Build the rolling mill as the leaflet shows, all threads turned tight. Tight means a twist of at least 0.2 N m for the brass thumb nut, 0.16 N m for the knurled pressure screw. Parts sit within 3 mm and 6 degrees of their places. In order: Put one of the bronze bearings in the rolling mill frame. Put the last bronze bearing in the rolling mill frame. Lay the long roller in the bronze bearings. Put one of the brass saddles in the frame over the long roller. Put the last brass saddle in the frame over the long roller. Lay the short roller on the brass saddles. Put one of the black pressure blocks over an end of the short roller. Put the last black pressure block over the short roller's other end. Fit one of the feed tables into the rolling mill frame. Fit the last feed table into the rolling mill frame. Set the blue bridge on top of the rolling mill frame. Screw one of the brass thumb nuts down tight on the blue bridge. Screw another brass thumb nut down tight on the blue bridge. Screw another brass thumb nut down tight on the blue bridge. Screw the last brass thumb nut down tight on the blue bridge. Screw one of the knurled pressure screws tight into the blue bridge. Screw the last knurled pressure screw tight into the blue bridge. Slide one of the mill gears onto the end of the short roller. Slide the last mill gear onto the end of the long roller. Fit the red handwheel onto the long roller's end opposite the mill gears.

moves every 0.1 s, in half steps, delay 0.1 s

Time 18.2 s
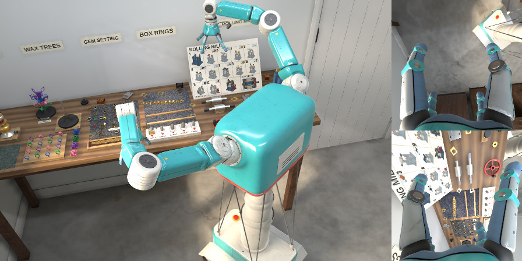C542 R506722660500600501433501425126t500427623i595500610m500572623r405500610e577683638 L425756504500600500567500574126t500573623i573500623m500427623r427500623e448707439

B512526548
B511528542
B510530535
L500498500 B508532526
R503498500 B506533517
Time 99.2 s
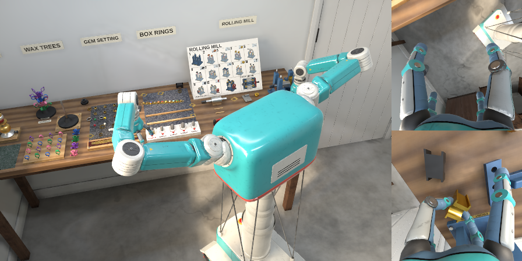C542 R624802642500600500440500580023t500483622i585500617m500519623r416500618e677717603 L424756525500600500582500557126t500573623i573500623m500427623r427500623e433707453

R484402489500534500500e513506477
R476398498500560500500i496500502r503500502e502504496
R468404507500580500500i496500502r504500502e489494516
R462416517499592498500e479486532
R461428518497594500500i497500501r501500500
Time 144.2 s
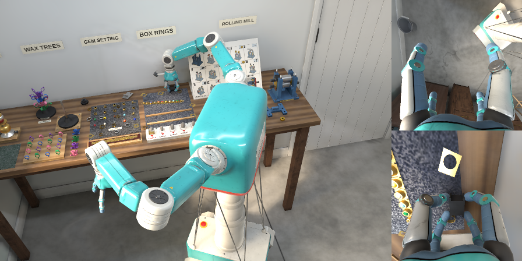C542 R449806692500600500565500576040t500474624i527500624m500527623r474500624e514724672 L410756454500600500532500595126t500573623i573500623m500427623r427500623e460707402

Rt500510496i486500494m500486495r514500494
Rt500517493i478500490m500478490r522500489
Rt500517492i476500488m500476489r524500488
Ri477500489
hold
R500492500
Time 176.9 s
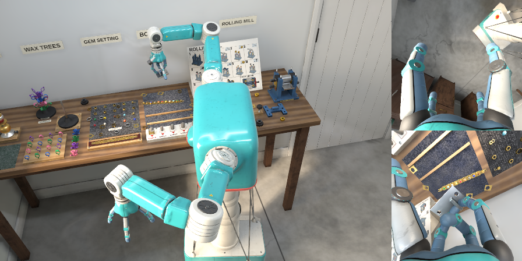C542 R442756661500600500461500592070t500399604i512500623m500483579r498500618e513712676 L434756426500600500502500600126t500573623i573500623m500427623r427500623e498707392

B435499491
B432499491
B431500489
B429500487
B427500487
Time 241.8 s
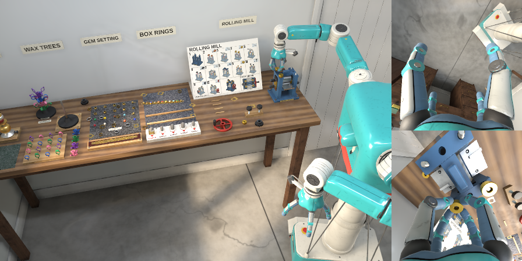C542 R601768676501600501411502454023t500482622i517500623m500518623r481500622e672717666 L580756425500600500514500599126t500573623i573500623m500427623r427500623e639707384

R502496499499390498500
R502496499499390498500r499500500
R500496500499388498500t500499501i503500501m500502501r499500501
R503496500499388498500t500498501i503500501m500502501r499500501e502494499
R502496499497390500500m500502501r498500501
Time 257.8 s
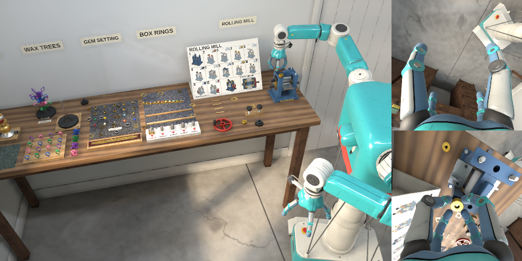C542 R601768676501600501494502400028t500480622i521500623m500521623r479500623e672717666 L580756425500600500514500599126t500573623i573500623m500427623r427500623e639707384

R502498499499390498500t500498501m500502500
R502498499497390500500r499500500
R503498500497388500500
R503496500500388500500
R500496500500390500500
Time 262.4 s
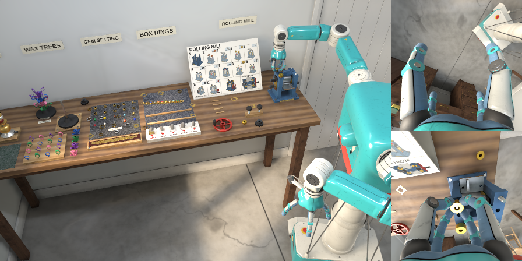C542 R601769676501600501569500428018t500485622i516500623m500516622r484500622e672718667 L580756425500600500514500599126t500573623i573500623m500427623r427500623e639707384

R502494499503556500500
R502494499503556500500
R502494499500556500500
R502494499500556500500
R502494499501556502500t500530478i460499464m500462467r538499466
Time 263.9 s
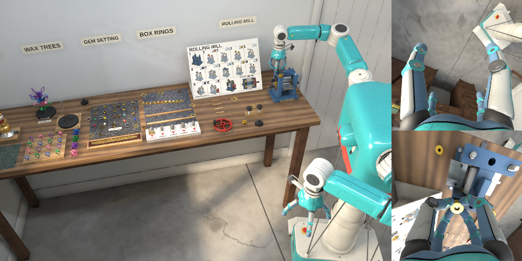C542 R601769676502600501466501406018t500485622i516500622m500516622r484500622e672718666 L580756425500600500514500599126t500573623i573500623m500427623r427500623e639707384

hold
Rt500527482i463499470m500465472r535499471
R502494499t500509496i487500494m500487494r513500494
R502494499500500500500t500499500i501500500m500501500r499500500
R502490499t500498500i502500500m500502500r498500500
R500470497500498500500t500497499i503500499m500503499r498500499
R494448489500492500500t500497499i504500499m500503499r497500499
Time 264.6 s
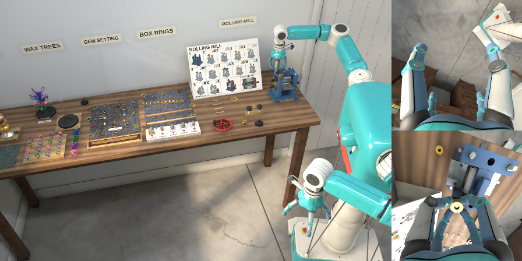C542 R601768676502600501466502406024t500482623i518500623m500519623r481500623e672718666 L580756425500600500514500599126t500573623i573500623m500427623r427500623e639707384

R472450461500474500500t500495500i506500500m500504500r495500500
R450464432500456500500m500504501r495500501
R438480417498442501500
R434490412497432500500t500498500m500502501
R437500412499426498500
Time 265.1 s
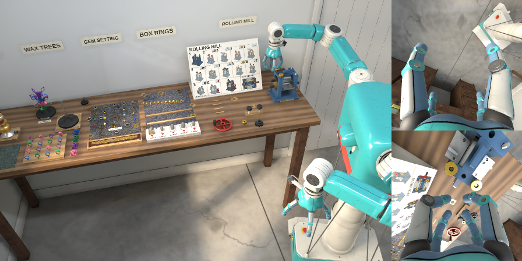C542 R589759661501600501502501400033t500477623i524500623m500523622r477500623e662718665 L580756425500600500514500599126t500573623i573500623m500427623r427500623e639707384

R437506412498420501500
R437512412498416501500e428510472
R438518414498414501500e426508466
R438524414498412501500e425516462
R439530415498412501500
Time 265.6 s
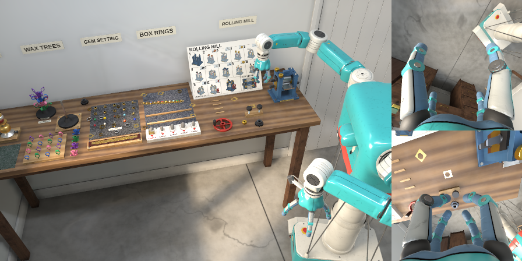C542 R572762638501600501572500430034t500476623i524500623m500524623r477500623e642721658 L580756425500600500514500599126t500573623i573500623m500427623r427500623e639707384

R441538421498414501500
R444548425498416501500
R449558428498420501500
R454568434498424504500
R464580447498432504500
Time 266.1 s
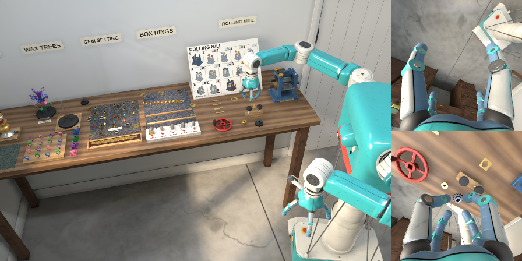C542 R556775617501600500600499502034t500476623i524500623m500524623r477500623e623728646 L580756425500600500514500599126t500573623i573500623m500427623r427500623e639707384

R472586461500442503500
R484578477500456500500
R494558489500472500500
R500530497500486503500
hold
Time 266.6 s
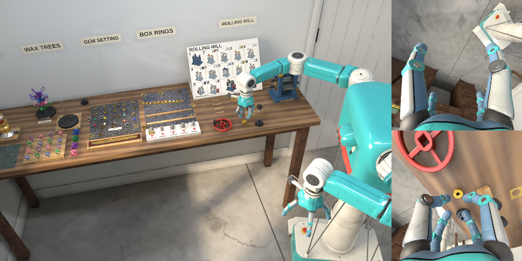C542 R550795610500600500590500543034t500476623i524500623m500524623r477500623e616739639 L580756425500600500514500599126t500573623i573500623m500427623r427500623e639707384

hold
hold
hold
R498520504
R498544507
R499552506
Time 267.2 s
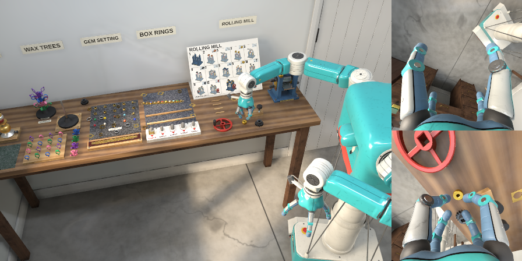C542 R550797610499600500590501543034t500476623i524500623m500524623r477500623e616741639 L580756425500600500514500599126t500573623i573500623m500427623r427500623e639707384

R500544503
R500526500
R502506499500500500500
hold
hold
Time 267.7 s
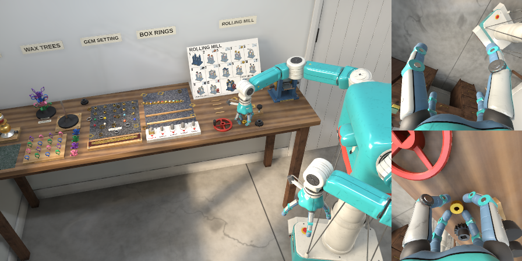C542 R549807611500600500590500543034t500476623i524500623m500524623r477500623e616746638 L580756425500600500514500599126t500573623i573500623m500427623r427500623e639707384

Rt500503500i496500500m500496500r503500500
Rt500504500i495500500r504500500
Rm500495500
Rt500504500i495500500m500495500r504500500
Rt500504500i495500500m500495500r504500500
Rr504500500
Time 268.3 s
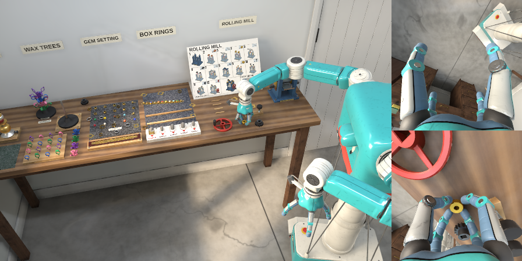C542 R549807611500600500590500543024t500481623i519500623m500519623r481500623e616745638 L580756425500600500514500599126t500573623i573500623m500427623r427500623e639707384

Rt500501499i496500498m500496498r503500498
Rt500506497i489500494m500489494r511500495
Rt500511494i483500490m500482490r517500491
Rt500512494i482500490m500482490r518500490
Ri483500491
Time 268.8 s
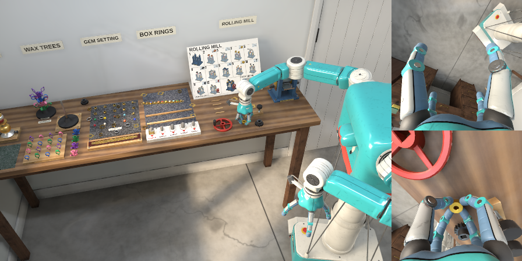C542 R549807611500600500590500543020t500482622i516500622m500516622r483500622e616745638 L580756425500600500514500599126t500573623i573500623m500427623r427500623e639707384

hold
Rr517500491
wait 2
R501468502
R501436502
R505408504500490500500
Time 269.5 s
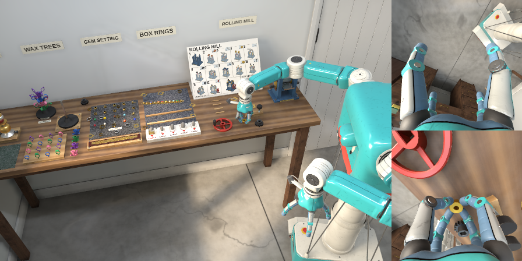C542 R549803611500600500590500543020t500483622i516500622m500516622r483500622e616745639 L580756425500600500514500599126t500573623i573500623m500427623r427500623e639707384

R512396506500478500500
R526392518500466500500
R542400531500454500500
R559414543500446500500
R568426548500440500500
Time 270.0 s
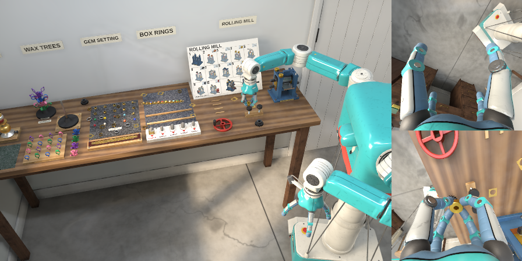C542 R556777616500600500574500568020t500483622i516500622m500516622r483500622e621732644 L580756425500600500514500599126t500573623i573500623m500427623r427500623e639707384

R577438554499434498500
R583448557499430498500
R585458561500428500500
R588464561500426500500
R589470562500426500500
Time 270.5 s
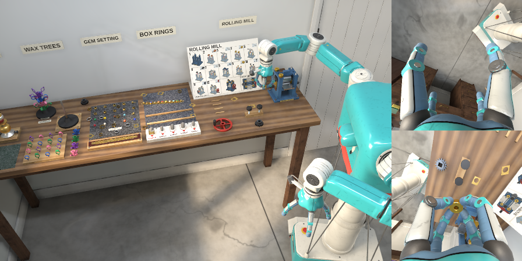C542 R578763631500600500519500598020t500483622i516500622m500516622r483500622e641724658 L580756425500600500514500599126t500573623i573500623m500427623r427500623e639707384

R590474564500426500500
R590480564500426500500
R590486564500428500500
R590492564499434498500
R590496564499438498500
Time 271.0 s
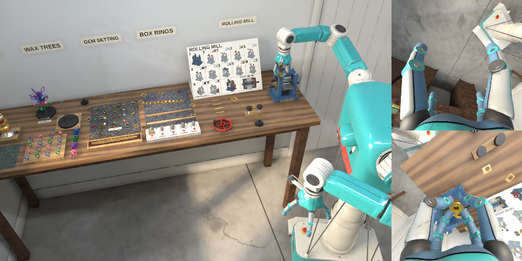C542 R602758648500600500453500588020t500483622i516500622m500516622r483500622e669718666 L580756425500600500514500599126t500573623i573500623m500427623r427500623e639707384

R590502564500442500500
R586510562500450500500
R568518548500462500500e572476479
R545524531500474500500
R522516516
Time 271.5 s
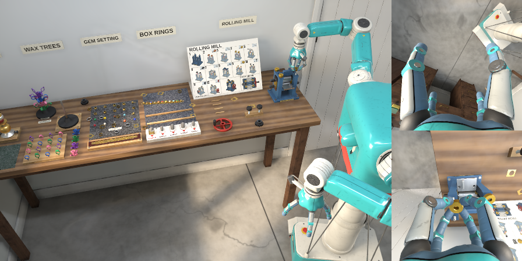C542 R624762663500600500420500560020t500483622i516500622m500516622r483500622e695709662 L580756425500600500514500599126t500573623i573500623m500427623r427500623e639707384

R506504505500496500500
Ri484499491m499483491r517499491
Ri484499491m499483491r517499491
Ri484499492m499483491r517499491
Ri484499492m499483491r517499491
Ri484499492m499483491r517499491
Ri484499491m499483491r517499491
R503498500t500514493i480499489m499480489r521499489
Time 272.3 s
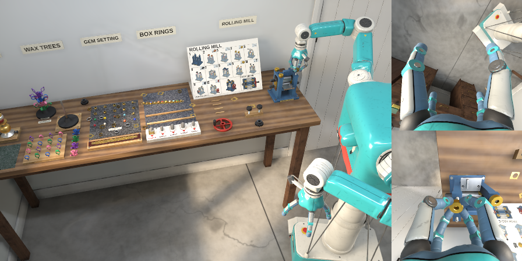C542 R625763664500600500418500557020t500483622i516500622m500516622r483500622e697708661 L580756425500600500514500599126t500573623i573500623m500427623r427500623e639707384

R500508500500500497500t500519489i474499483m499474483r527499483
R497516502502500496500t500519488i473499482m499473482r528499481
R497516502i473499482m499473482r528499481
R498512501i473499483r528499482
R502510499i473499482m499472482r527499482
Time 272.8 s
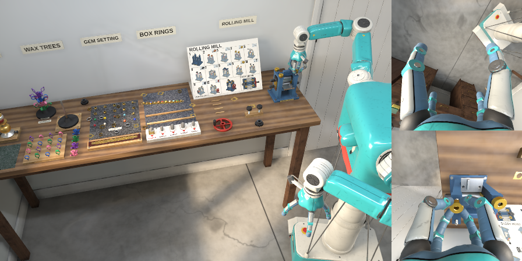C542 R625767665502600501418501557019t500484621i516500622m500516622r483500622e696709661 L580756425500600500514500599126t500573623i573500623m500427623r427500623e639707384

R502510499500504500500i473499482m499472482r528499482
R501504502500524500500i473499482m499472482r528499482
R501500502500548500500i473499483r528499482
R503498500502576499500i473499482m499473482r527499482
R503498500502596499500i473499482m499473482r527499482
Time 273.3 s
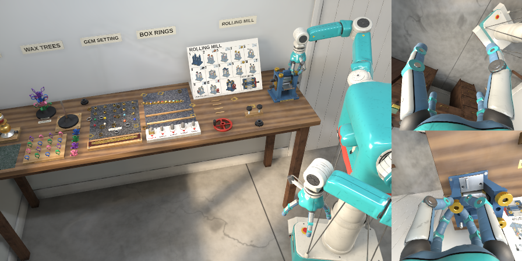C542 R625769664502600500434501576019t500483621i516500622m500516622r484500622e696709661 L580756425500600500514500599126t500573623i573500623m500427623r427500623e639707384

R503498500503604500500i473499482m499473482r527499482
R503498500503608500500i473499482m499473482r527499482
R504498499503608500500i473499482m499473482r527499482
R504498499502606499500i473499482m499473482r527499482
R504498499502606499500i473499482m499473482r527499482
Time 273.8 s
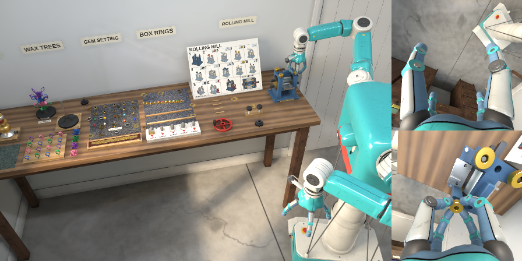C542 R625769665502600501526499597019t500483621i516500622m500516622r484500622e696707661 L580756425500600500514500599126t500573623i573500623m500427623r427500623e639707384

R504498499502608499500i473499482m499473482r527499482
R506498498503608500500i473499482m499473482r527499482e503502500
R506498498503608500500i473499482m499473482r527499482
R505498496502606499500i473499482m499473482r527499482
R505498496502608499500i473499482m499473482r527499482
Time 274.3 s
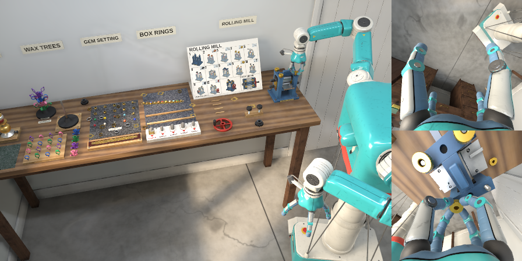C542 R625769664502600501595498531019t500483621i516500622m500516622r484500622e696707661 L580756425500600500514500599126t500573623i573500623m500427623r427500623e639707384

R505498496502608499500i473499482m499473482r527499482
R505498496502608499500i473499482r527499482
R502498496502606499500i473499482r527499482
R502498496502608499500i473498482r527498482
R502498496502608499500i473498482r527498482
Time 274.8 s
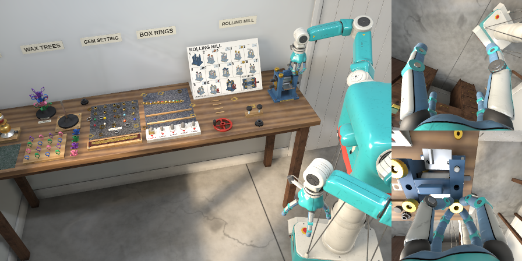C542 R625769664502600501577499436019t500483621i516500622m500515622r484500622e696706660 L580756425500600500514500599126t500573623i573500623m500427623r427500623e639707384

R502498496502608499500i473498482r527498482e501504502
R502498496503606500500i473498482r527498482
R500498497503600500500i473498482r527498482
R500498497502578499500i473498482r527498482
R500498497500552500500i473498482r527498482
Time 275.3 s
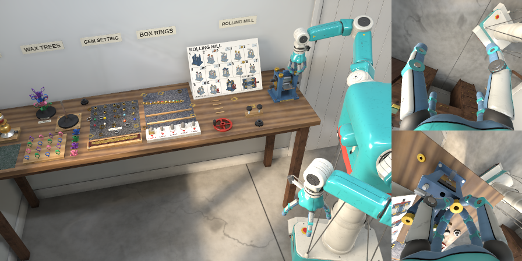C542 R625769664502600501492501400019t500483621i516500622m500515622r484500622e696706660 L580756425500600500514500599126t500573623i573500623m500427623r427500623e639707384

R500498497500538500500i473498482r527498482
R500498497500534500500i473498482r527498482
R500498497500534500500i473498482r527498482
R500498497500540500500i473498482r527498482
R500498497502564499500i473498482r527498482
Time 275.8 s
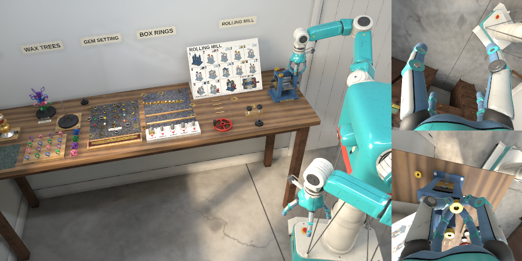C542 R625769664502600501457501410019t500483621i516500622m500515622r483500622e695705660 L580756425500600500514500599126t500573623i573500623m500427623r427500623e639707384

R499498498502592499500i473498483r527498482
R500498500502604499500i473498483r527498482
R500498500503600500500i473498482r527498482
R500498500500564500500i473498482r527498482
R500498500500524500500i473498482r527498482
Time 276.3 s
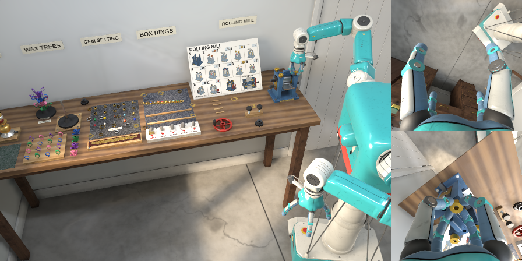C542 R625769664502600501405502469019t500483621i516500622m500516622r484500622e695705660 L580756425500600500514500599126t500573623i573500623m500427623r427500623e639707384

Ri473498482r527498482
Ri473498482r527498482
R502498499500498500500t500515492i479498488m500479488r522498488
R502496499500494500500t500505498i492499497m500492497r508499497
R503496500500482500500t500499500i501500500m500501500r499500500
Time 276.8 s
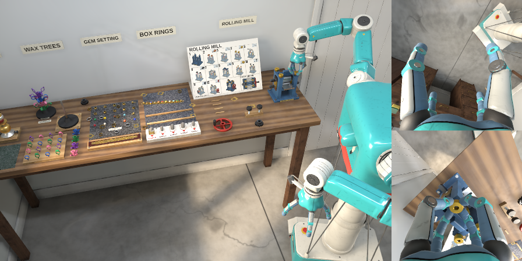C542 R625769664502600501404502473019t500483621i516500622m500516622r483500622e695704659 L580756425500600500514500599126t500573623i573500623m500427623r427500623e639707384

R503496500497446500500t500498500i502500500m500502500r498500500e502508503
R503496500497410500500t500497499i503500499m500503499r497500499
R503496500498392501500
R503494500498390501500t500498500
R500494500497390500500t500501500i501500500
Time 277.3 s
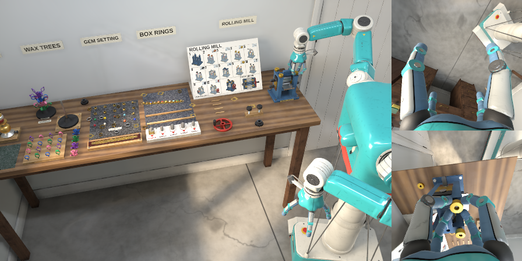C542 R625768664502600500443501418027t500479621i519500622m500519622r480500622e696705660 L580756425500600500514500599126t500573623i573500623m500427623r427500623e639708384

R500496500497390500500t500501500
R500498500498390501500i502500501m500502501r499500501
R502496499498390501500t500498501i503500501m500503501r498500501
R502496499498388501500t500497501i503500501m500503501r498500501
R501498502497388500500t500497502m500503501r498500501
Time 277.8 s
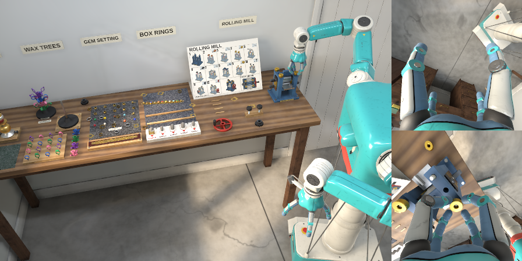C542 R625768664502600500541499409029t500479622i522500623m500521622r478500622e696706660 L580756425500600500514500599126t500573623i573500623m500427623r427500623e639708384

R501498502497390500500t500498501i502500500
R500498500498390501500e501508504
R502498499498390501500t500499500i501500500r499500500
R502498499497390500500
R502498499497390500500
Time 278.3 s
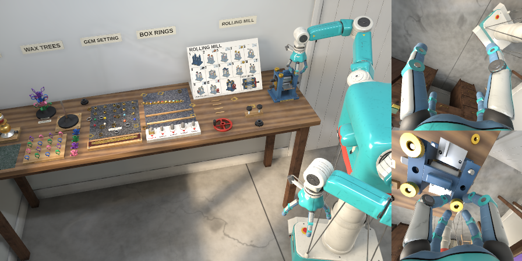C542 R625768664502600501599498488034t500476623i524500623m500524623r477500623e696707661 L580756425500600500514500599126t500573623i573500623m500427623r427500623e639707384

R500498500497390500500
R500498500498390501500
R500498500497390502500
R502498499496390501500
R503498500497390500500
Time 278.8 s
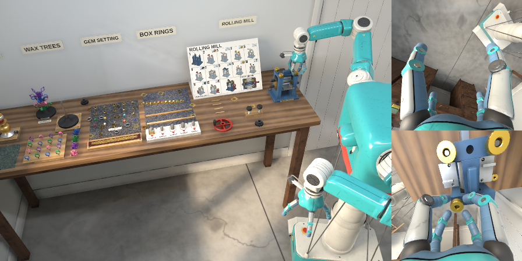C542 R625768664502600500562499579034t500476623i524500623m500524623r476500623e696707661 L580756425500600500514500599126t500573623i573500623m500427623r427500623e639707384

R501498502497388500500
R500496500498388501500
R500498500498390501500e502508503
R502500499497390500500
R500500500497390500500
